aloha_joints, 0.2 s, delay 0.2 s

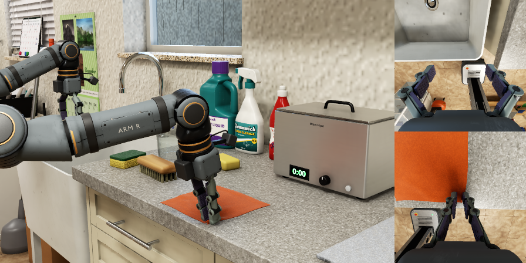R joints 37 38 57 36 -86 -19, 596 -516 931, 25 2 -97, -1 -100 -2, 14. L joints 54 0 59 0 -113 0, 641 217 1012, 0 0 -100, 0 -100 0, 106. Torso joints 772. Camera 12 -1187 1287, 62 75 -21, 77 -64 -1
[0.946, 0.000, 1.024, -0.001, -1.968, 0.001, 1.00, 0.651, 0.658, 0.996, 0.622, -1.503, -0.325, 0.13, 0.772]

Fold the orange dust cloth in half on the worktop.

[0.948, -0.001, 1.019, -0.001, -1.966, 0.001, 1.00, 0.634, 0.650, 1.017, 0.621, -1.501, -0.311, 0.05, 0.772]
